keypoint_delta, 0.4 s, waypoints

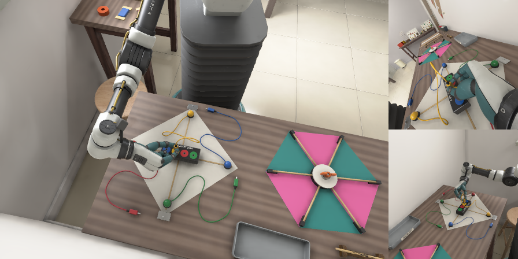R -41 715 298, 68 49 54, 61 4 -79, 2, tips 15 36 124, 16 60 125, 7 45 66, -10 42 58, -22 41 53. Base. Camera 785, 4 89 46, 100 -4 0

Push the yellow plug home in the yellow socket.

R500512498502500496497499504t501504499i501495499m500500500r500500500l500500500 B500500500
